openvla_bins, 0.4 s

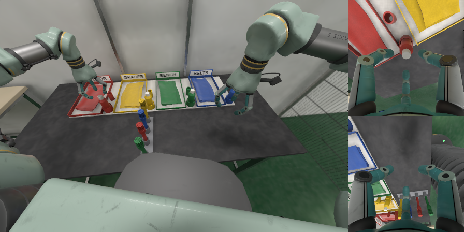R 216 -44 445, 0 61 79, -59 64 -49, 62, tips 0 -39 146, 33 20 146, -34 19 146. L -410 -126 616, 0 61 79, 100 -7 5, 61, tips 0 39 146, 34 -19 147, -33 -19 146. Base. Head 8 52. Camera 1384, 0 -61 -79

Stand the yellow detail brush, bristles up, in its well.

128 128 128 128 128 128 111 128 128 128 128 128 128 128 128 128 133 122 118 128 134 135 108 128 128 128 127 130 128 129 128 128 128 128 128 128 128
